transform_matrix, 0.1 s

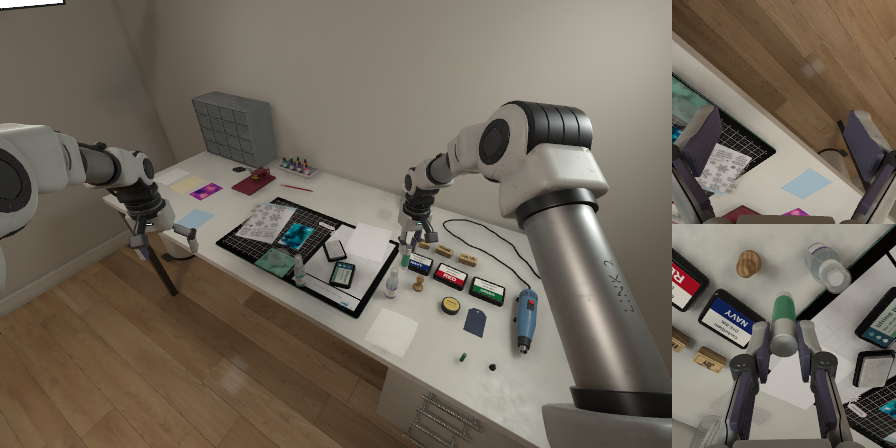R 645 -355 914, -1 0 -100, 0 100 0, 22. L 681 248 1001, 0 0 -100, 0 100 0, 96. Camera 141 -21 1476, 75 -18 -64, -23 -97 0
right matrix: -1.000 0.003 -0.009 0.645 0.003 1.000 -0.005 -0.355 0.009 -0.005 -1.000 0.914; gripper: 0.022
left matrix: -1.000 0.000 -0.002 0.681 0.000 1.000 0.003 0.248 0.002 0.003 -1.000 1.001; gripper: 0.096

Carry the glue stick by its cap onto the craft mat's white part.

right matrix: -1.000 0.003 0.008 0.678 0.003 1.000 0.000 -0.322 -0.008 0.000 -1.000 0.913; gripper: 0.000
left matrix: -1.000 0.000 -0.001 0.680 0.000 1.000 0.001 0.248 0.001 0.001 -1.000 1.002
